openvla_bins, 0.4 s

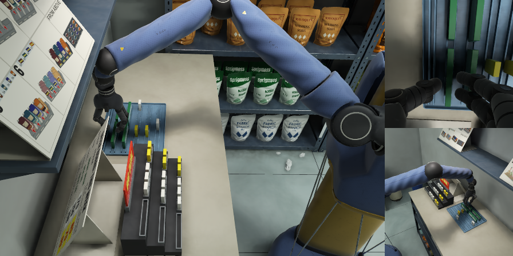R -330 -9 1355, -5 71 71, 100 2 4, 22, tips 0 -23 177, 15 21 178, -15 21 178. Base. Camera 1037, 5 -71 -70

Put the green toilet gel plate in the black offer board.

127 138 139 127 127 129 37 128 128 128 128 128 128 128 128 128 128 128 128
